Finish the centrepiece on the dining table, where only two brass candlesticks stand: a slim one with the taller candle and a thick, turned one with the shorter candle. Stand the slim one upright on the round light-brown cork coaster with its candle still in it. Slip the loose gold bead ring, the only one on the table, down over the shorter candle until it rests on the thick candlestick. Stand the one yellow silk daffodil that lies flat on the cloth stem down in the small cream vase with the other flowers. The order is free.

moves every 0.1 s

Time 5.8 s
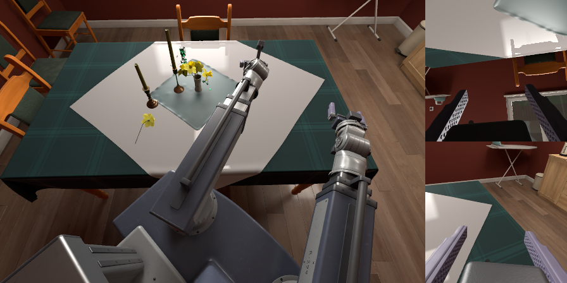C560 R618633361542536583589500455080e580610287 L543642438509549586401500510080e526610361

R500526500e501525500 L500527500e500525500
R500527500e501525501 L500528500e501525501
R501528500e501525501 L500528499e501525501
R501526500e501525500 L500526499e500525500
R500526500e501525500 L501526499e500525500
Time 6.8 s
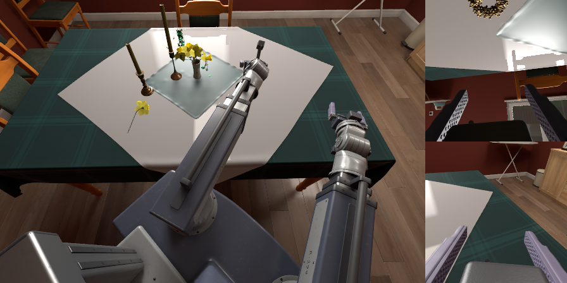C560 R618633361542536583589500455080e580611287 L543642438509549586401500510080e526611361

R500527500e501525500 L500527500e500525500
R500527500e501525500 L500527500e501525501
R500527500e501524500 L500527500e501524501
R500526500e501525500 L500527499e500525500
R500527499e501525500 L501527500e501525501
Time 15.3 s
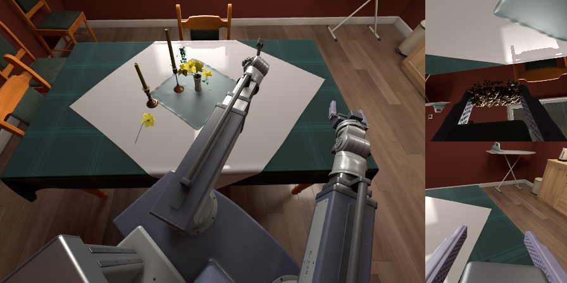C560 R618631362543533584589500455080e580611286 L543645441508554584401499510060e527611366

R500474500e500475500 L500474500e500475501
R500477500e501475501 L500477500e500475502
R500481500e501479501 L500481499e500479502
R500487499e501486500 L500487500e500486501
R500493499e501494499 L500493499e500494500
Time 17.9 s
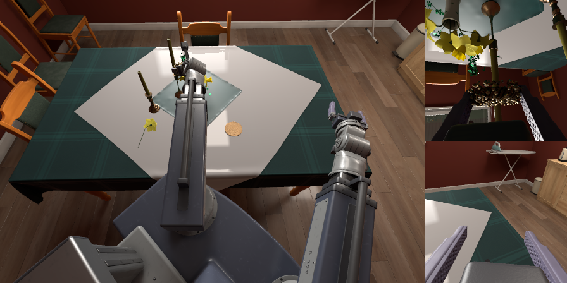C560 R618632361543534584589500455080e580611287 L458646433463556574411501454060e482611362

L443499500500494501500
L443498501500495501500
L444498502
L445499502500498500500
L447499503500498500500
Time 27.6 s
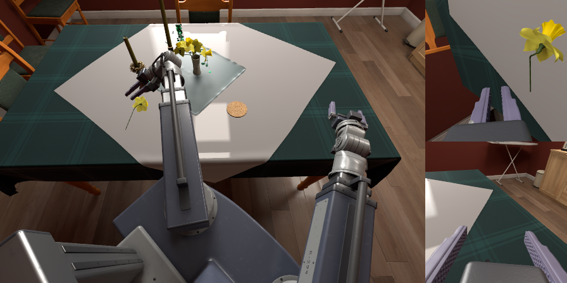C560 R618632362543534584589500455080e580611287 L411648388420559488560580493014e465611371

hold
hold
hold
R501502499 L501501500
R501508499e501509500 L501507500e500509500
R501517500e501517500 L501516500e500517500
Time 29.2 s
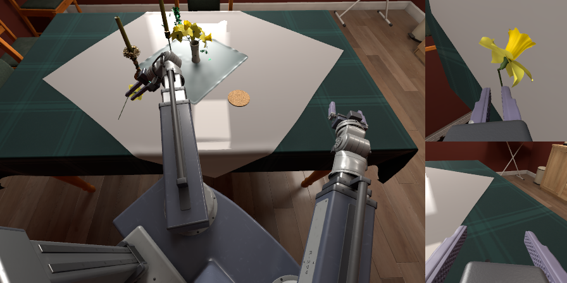C560 R618632362542534584589500455080e580611287 L411648388420559487560580495014e465611372

hold
hold
L498503499501500498500
L494507498501499496500
L490512497502499493500
L487514497502499491500
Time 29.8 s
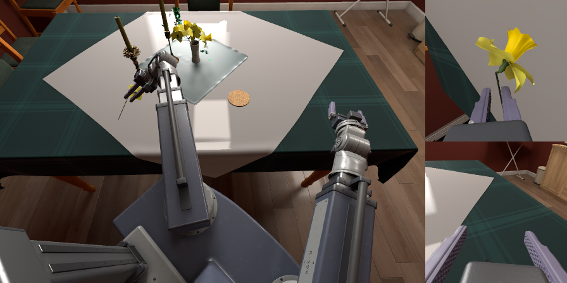C560 R618632362542534584589500455080e580611287 L408651388424564488565576497014e462611371

L487515497502500491500
L488513498501500492500
L492510498501500494500
L494507499501500495500
hold
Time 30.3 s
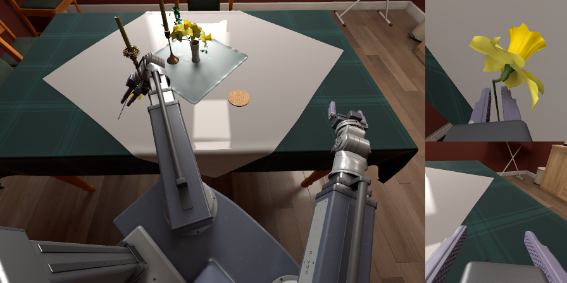C560 R618632362543534584589500455080e580611287 L403656387432573489573568498014e453611370

hold
L500499500
L500499500500500500486
hold
hold
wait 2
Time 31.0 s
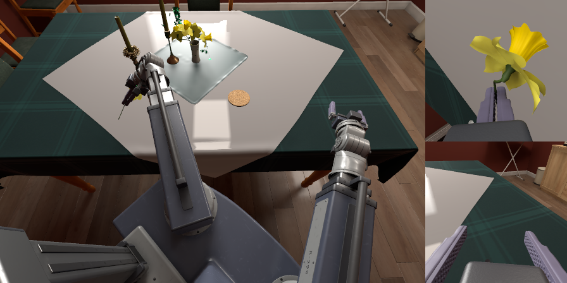C560 R618632362543534584589500455080e580611287 L403657387433573489574567498002e453611370

hold
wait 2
L499494505502505504500
L498487512505510508500
L500479520508516513500
L504473527509521515500
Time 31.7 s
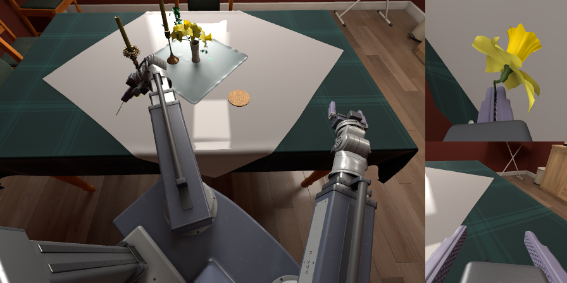C560 R618632362543534584589500455080e580611287 L402653391426567501567574494001e456611367

L513468533509527516500
L522467536508531516500
L533468538507533515500
L542472538505534513500
L548478539504533510500
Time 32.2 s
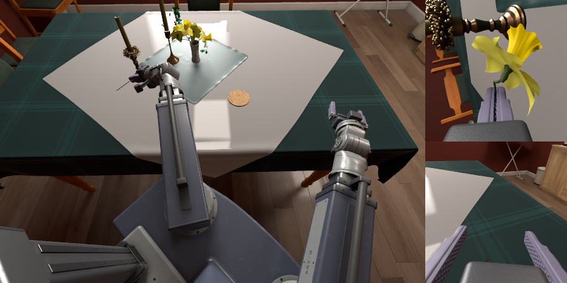C560 R618632362543534584589500455080e580611287 L414639409424545547539589477001e467611355

L549485539503531507500
L552491539503529502500
L555496537504527498500
L557499532505524492500
L560501528506522486500
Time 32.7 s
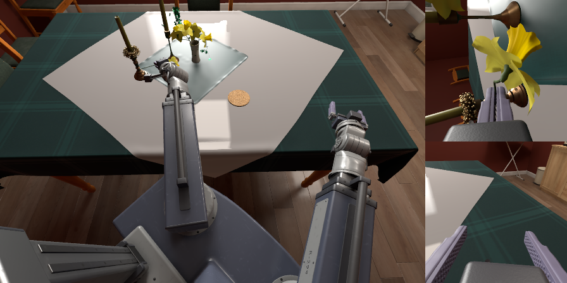C560 R618632362543534584589500455080e580611287 L440635427453539579524592469001e472611352

L560501522508519479500
L559498518510517472500
L553493515510513467500
L545489515510509465500
L538485517509506463500
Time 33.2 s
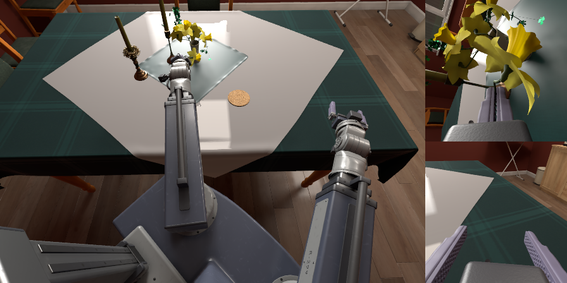C560 R618632362543534584589500455080e580611287 L464634435489537592551582473001e474611353

L531481519509505463500
L524477520509504463500
L519474520509503464500
L514473518508501466500
L509474516507501469500
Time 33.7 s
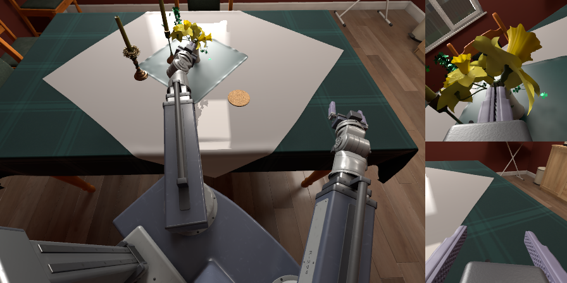C560 R618632362543534584589500455080e580611287 L477623445514520597590538479001e471611360

L505476512506501474500
L502480510505500479500
L501484506504500485500
L500489504503500490500
L500493502501500494500
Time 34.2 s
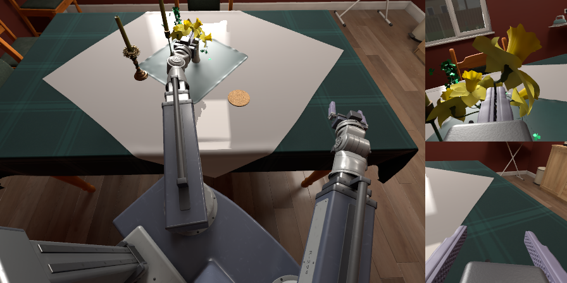C560 R618632362543534584589500455080e580611287 L478615450519507598598508481001e470611364

hold
L501498500500500500500
hold
hold
L500499504500501500500
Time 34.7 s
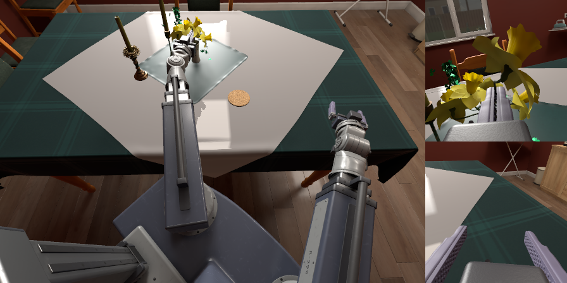C560 R618632362543534584589500455080e580611287 L478615450519506598598507481001e470611364

L500499508500501499500
L499499513
L499500513499500499500
L501501512499498500500
L502502509499495500500
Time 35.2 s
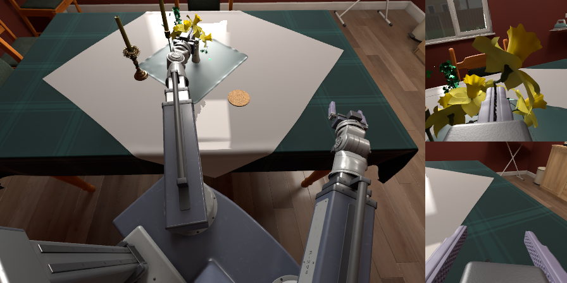C560 R618632362543534584589500455080e580611287 L477615456518507598598505481001e469611370

L503503506498492501500
L503504503498491502500
L504505501497491503500
L503504501498491502500
L503504502498492502500
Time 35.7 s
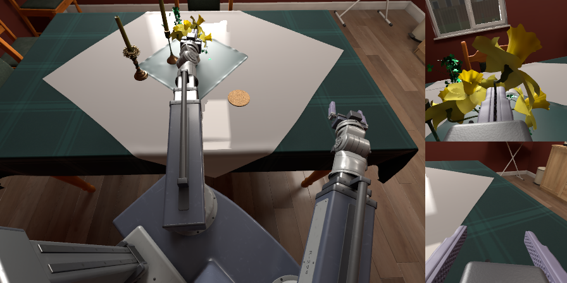C560 R618632362543534584589500455080e580611287 L478618458505511599600508494001e477611371

L502504503497494502500
L502506503497495503500
L501506503496495503500
L500508503495498503500
L499510503495502503500
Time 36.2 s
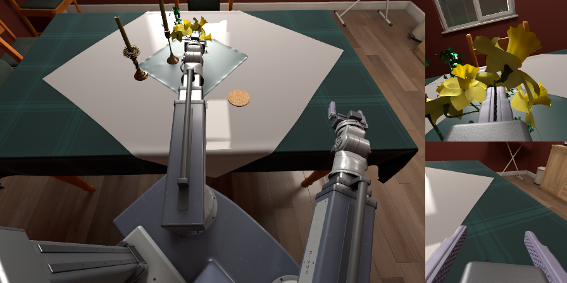C560 R618632362543534584589500455080e580611287 L479621459497516599599512501001e481611372

L499510503495507502500
L500509502495509502500
L500507502496510502500
L500505501497510502500
L501502501498508501500
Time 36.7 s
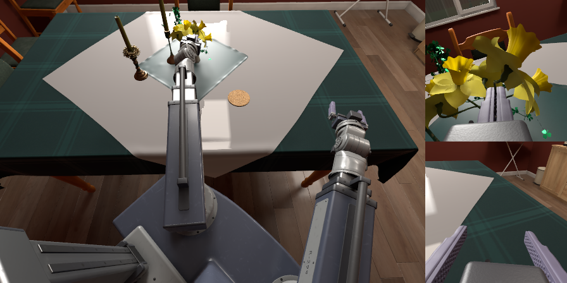C560 R618632362543534584589500455080e580611287 L479625461511523597598515485001e475611375

hold
hold
hold
L500502500498506501500
L500505500497514501500
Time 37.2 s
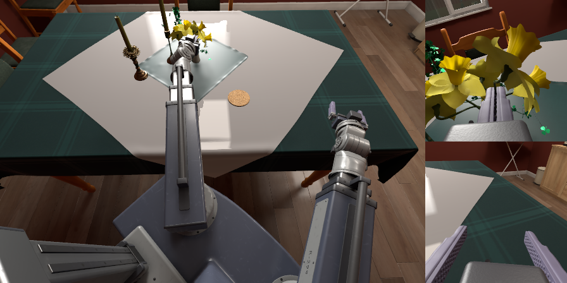C560 R618632362543534584589500455080e580611287 L479626461518525595596515478001e472611376

L500507501496521502500
L501507502496526502500
L501507502497527502500
L501506501497527502500
L501506500497525502500
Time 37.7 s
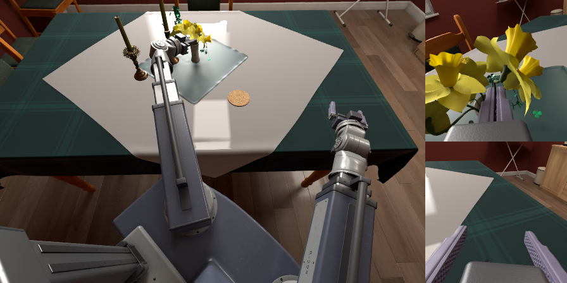C560 R618632362543534584589500455080e580611287 L479630461551530581581516443001e454611387

L501506501497521502500
L501505501498513502500
hold
R501499499
hold
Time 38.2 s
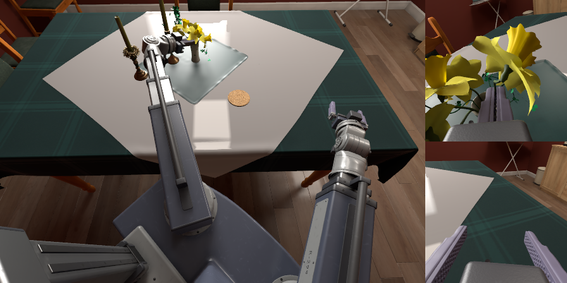C560 R618632362543534584589500455080e580611287 L479631462565533569568516428001e446611395

L500499500
L500499500500500500512
hold
hold
hold
hold
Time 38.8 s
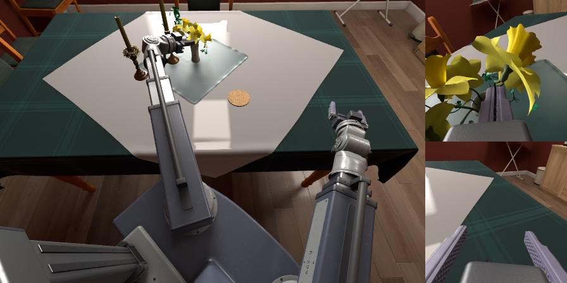C560 R618632361543534584589500455080e580611287 L479632462565533569568515428001e446611395

hold
hold
hold
L499498498
L497498496
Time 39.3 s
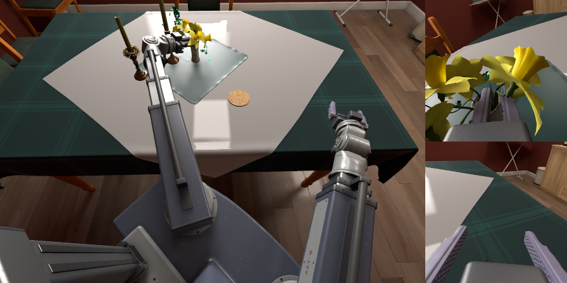C560 R618632361543534584589500455080e580611287 L479632462565533569568515428013e446611395

L493499491
L490499487
L487499484
L486498483
L485499483
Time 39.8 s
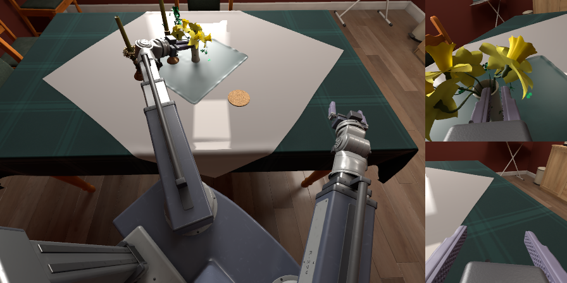C560 R618632361543534584589500455080e580611287 L473631455565532569568516428013e442611389

L485499484
L486499485
L489499487
L493499491
hold
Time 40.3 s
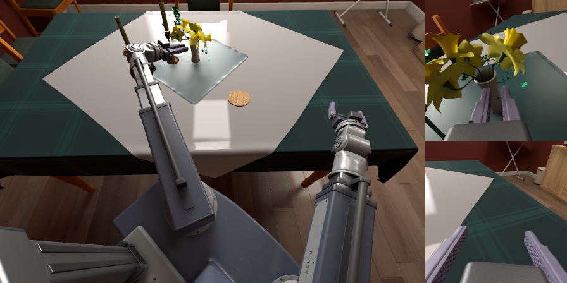C560 R618632361543534584589500455080e580611287 L467631449565533569568515428013e437611383

L499499499
hold
hold
L495503502497496500511
L488509506493491500500
L478515509490484500500
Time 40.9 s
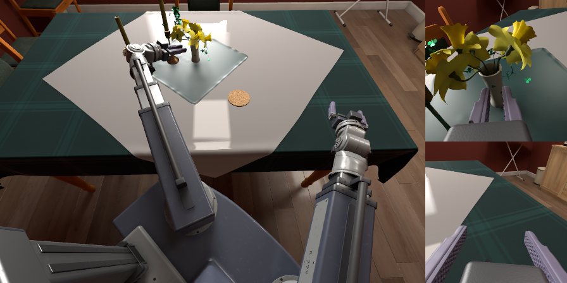C560 R618632361543534584589500455080e580611287 L464634450560537571573511433020e437611383

L471518511488479500500
L467518510488477500500
L466516509489477499500
L469511507492479499500
L473507505495482500500
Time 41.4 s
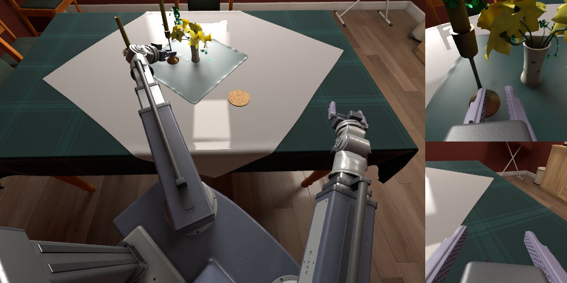C560 R618632361543534584589500455080e580611287 L448642455533549581592501462024e438611381

L480504503497487500500
L487502502498491500500
L493500501
hold
hold
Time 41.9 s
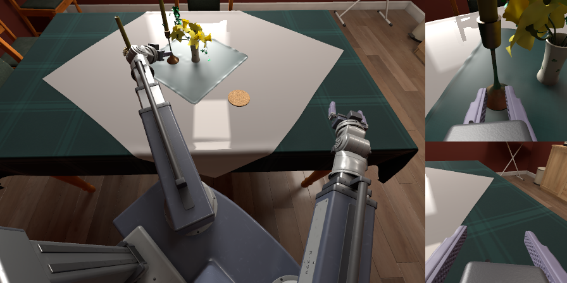C560 R618632361543534584589500455080e580611287 L443643456524550583596500472024e438611381

hold
L503499505
L505499512
L507499519
L508499522
L508499522
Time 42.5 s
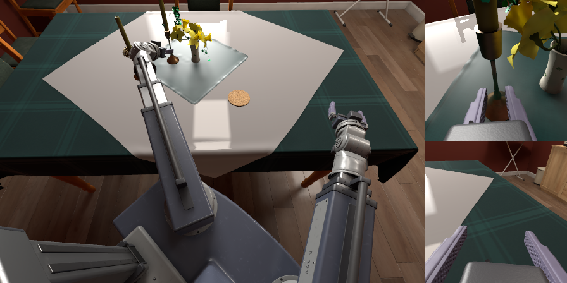C560 R618632361543534584589500455080e580611287 L445643462524551583596500472024e439611387

L507499520
L505499515
L504498510
L503498505
hold
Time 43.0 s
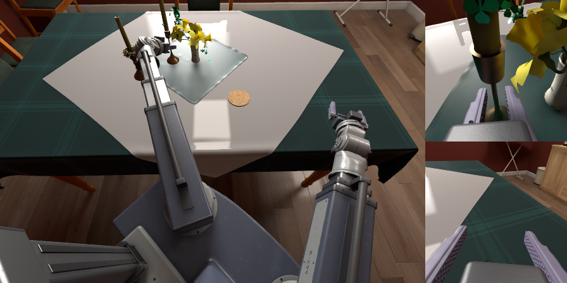C560 R618632361543534584589500455080e580611287 L448643469524551583596500472024e441611394

hold
L500499499500500501476
hold
hold
hold
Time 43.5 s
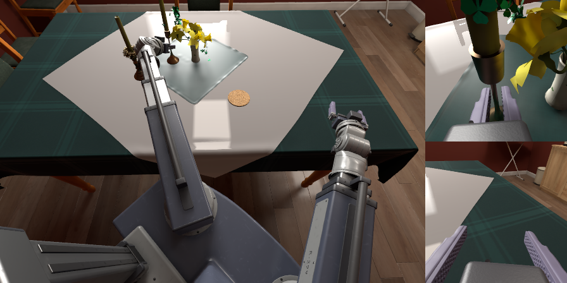C560 R618632361543534584589500455080e580611287 L448643469524551583596501472010e441611394

hold
hold
hold
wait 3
R501498500 L501496500
R501493500e501493500 L501492500e500493500
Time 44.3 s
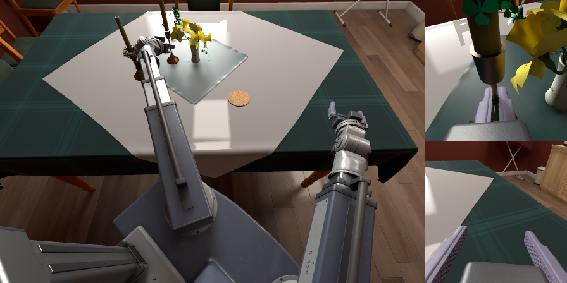C560 R618632362543534584589500455080e580611287 L448643469524551583596501472006e441611394

R501488499e500489500 L501488500e500489500
R500488499e500489499 L501488499e500489500
L500492499
hold
hold
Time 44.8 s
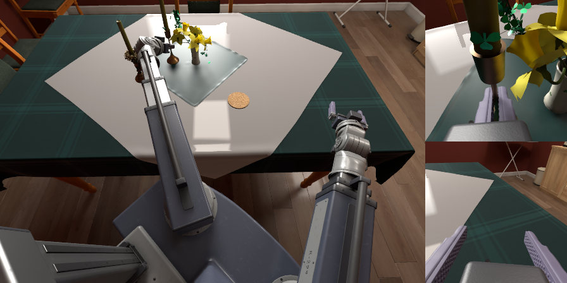C560 R618632362543534584589500455080e580611287 L448643469524551583596501472006e441611394

L501498499
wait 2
L496498499500497499500
L490498498500495499500
L483498496500492499500
L479498493500490500500
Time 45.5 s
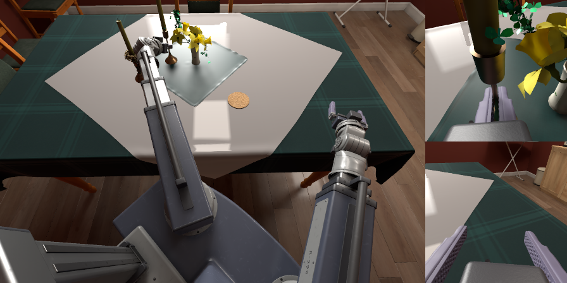C560 R618632362543534584589500455080e580611287 L444643468520551584597500477006e440611392

L478498487500487500500
L479498479500486500500
L486498469500489500500
L495498462500493500500
L511498457500504501500
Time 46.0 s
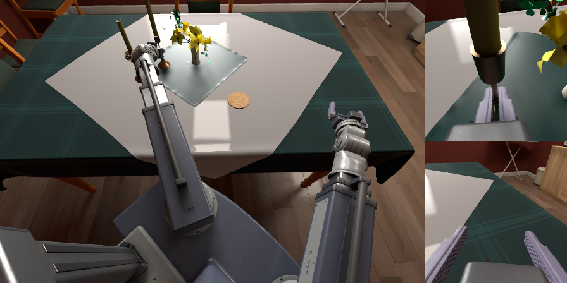C560 R618632362543534584589500455080e580611287 L436643457504551586600499495006e443611380

L527499456500515501500
L540499458500524500500
L546498463500527500500
L551498468500528500500
L555498470500529500500
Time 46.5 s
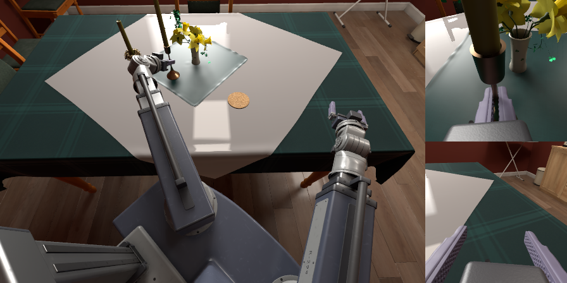C560 R618632362543534584589500455080e580611287 L454643438533551580592500462006e444611366

L557498472500527500500
L557498473500525500500
L558498474500523500500
L557498475500521500500
L556499475500519500500
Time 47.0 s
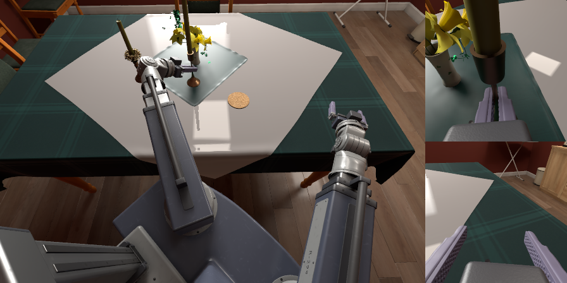C560 R618632362543534584589500455080e580611287 L481643426562550560570500428006e451611364

L555499474500518500500
L554498473500517500500
L554498473500517500500
L553498472500516500500
L552499472500515500500
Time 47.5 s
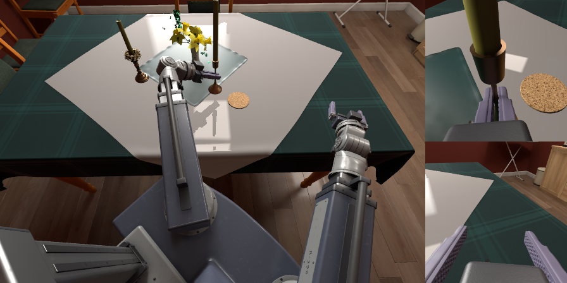C560 R618632362543534584589500455080e580611287 L508643413576550540547500412006e465611363

L549499474500513500500
L545498476500512500500
L538498480500510500500
L530498483500508500500
L522499487500506500500
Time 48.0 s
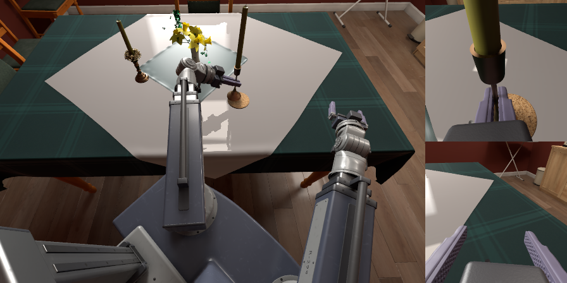C560 R618632362543534584589500455080e580611287 L528643402583550525529500404006e478611361

L515499491500504500500
L509499495
hold
hold
hold
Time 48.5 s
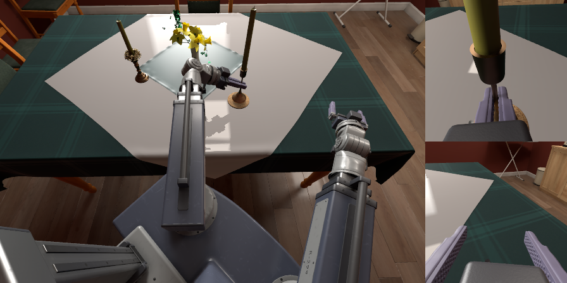C560 R618632362543534584589500455080e580611287 L532643400583550522526500403006e481611361

R501500499
R501504499e501504500 L500503500e499504501
R501507500e501508500 L500506500e499508501
R500507500e500508500 L500507500e499508501
hold
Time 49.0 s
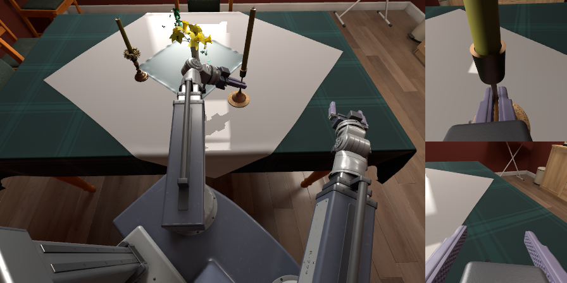C560 R618632362543534584589500455080e580611287 L532642400583550523526500403006e481611361

L500499499
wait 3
L501499500500500500540
L501499500500500500540
L500499500500500500540
L500499499500500500540
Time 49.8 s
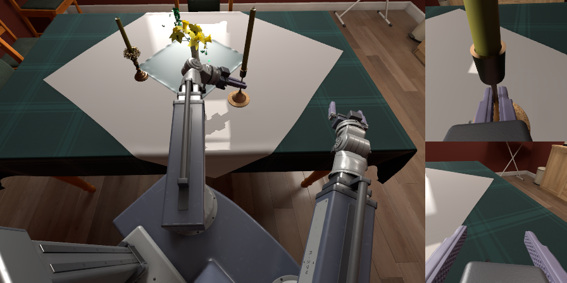C560 R618632361543534584589500455080e580611287 L532642400583550523526500403011e481611361

L500499499500500500539
hold
hold
hold
hold
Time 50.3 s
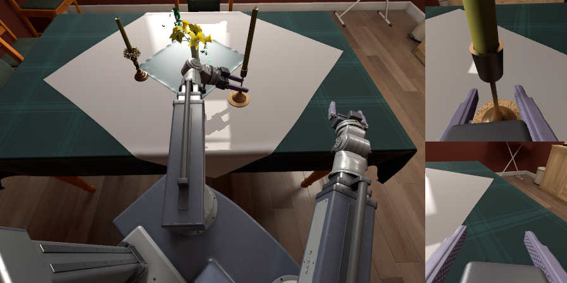C560 R618632362543534584589500455080e580611287 L532642400584550523526500403050e481611361

hold
L498500499
L493500498
L485499496
L477499494
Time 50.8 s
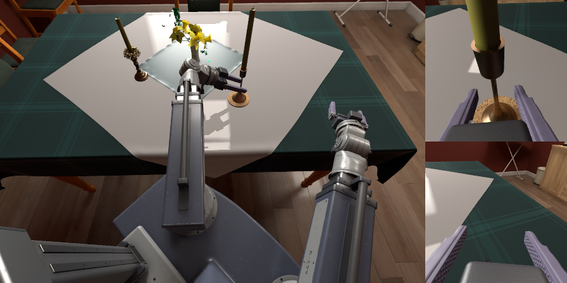C560 R618632361543534584589500455080e580611287 L531642400583550522526500403050e479611360

L472499493
L470499492
L469499492
L469500491
L472500492
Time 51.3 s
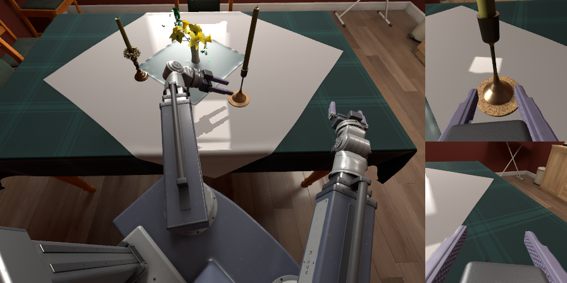C560 R618632362543534584589500455080e580611287 L515642396584550523526500403050e468611357

L477500493
L484499496
hold
hold
L501500500
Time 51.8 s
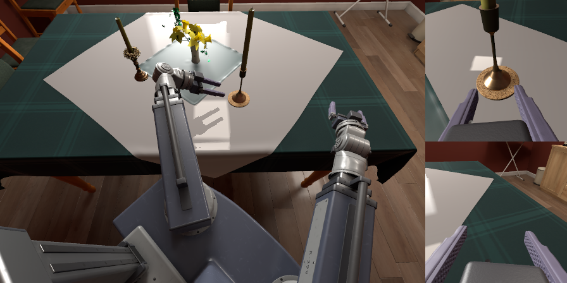C560 R618632362543534584589500455080e580611287 L508642394584550523526500403050e462611355

hold
hold
hold
hold
hold
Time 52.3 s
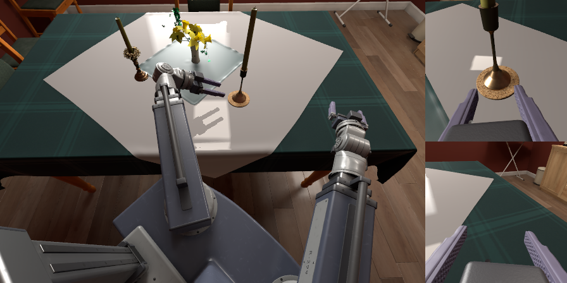C560 R618632362543534584589500455080e580611287 L508642394583550523526500403050e462611356

hold
hold
hold
hold
hold
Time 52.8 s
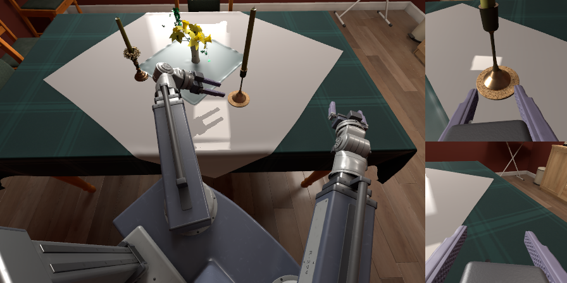C560 R618632362543534584589500455080e580611287 L508642394583550523526500403050e462611356

hold
hold
hold
hold
hold
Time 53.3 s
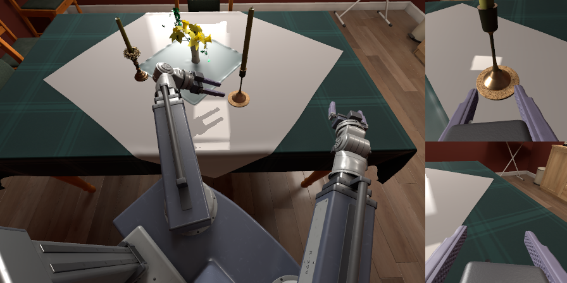C560 R618632362543534584589500455080e580611287 L508642394583550523526500403050e462611356

hold
hold
hold
hold
hold
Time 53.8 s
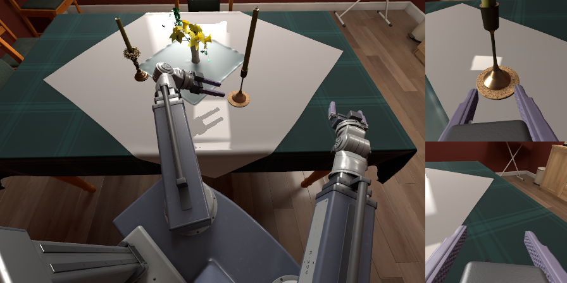C560 R618632362543534584589500455080e580611287 L508642394583550523526500403050e462611356

hold
hold
hold
hold
hold
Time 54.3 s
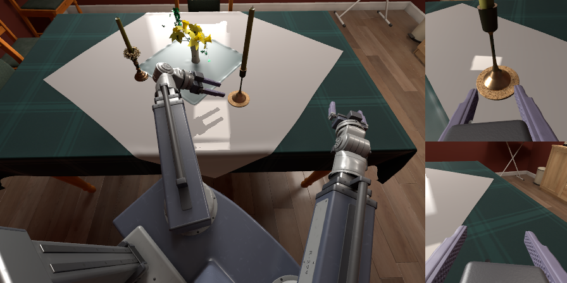C560 R618632362543534584589500455080e580611287 L508642394583550523526500403050e462611356

hold
hold
hold
hold
hold
